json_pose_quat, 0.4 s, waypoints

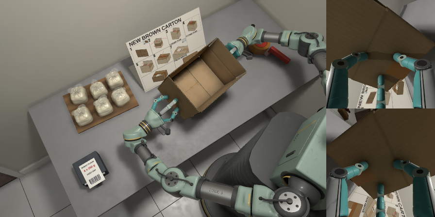R 535 -255 199, 17 99 0, 66 -11 74, 69, tips 0 -41 147, 38 20 147, -38 22 147. L 583 58 199, -14 -99 0, -66 10 -75, 69, tips 0 42 147, 37 -21 146, -38 -20 147. Base. Camera 317 469 1252, 25 -32 -92, -79 -61 0
{"right": {"position": [0.535, -0.255, 0.199], "rotation": [0.196, -0.308, -0.638, -0.678], "gripper": 0.069, "thumb": [0.000, -0.041, 0.147], "index": [0.038, 0.020, 0.147], "middle": [-0.038, 0.022, 0.147]}, "left": {"position": [0.583, 0.058, 0.199], "rotation": [0.298, 0.204, -0.677, 0.641], "gripper": 0.069, "thumb": [0.000, 0.042, 0.147], "index": [0.037, -0.021, 0.146], "middle": [-0.038, -0.020, 0.147]}, "base": [0.000, 0.000, 0.000]}

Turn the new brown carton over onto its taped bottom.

{"right": {"position": [0.531, -0.257, 0.204], "rotation": [0.261, -0.450, -0.652, -0.551], "index": [0.039, 0.023, 0.147], "middle": [-0.036, 0.021, 0.147]}, "left": {"position": [0.584, 0.061, 0.203], "rotation": [0.345, 0.335, -0.718, 0.503], "gripper": 0.067, "index": [0.035, -0.021, 0.147], "middle": [-0.035, -0.022, 0.147]}}
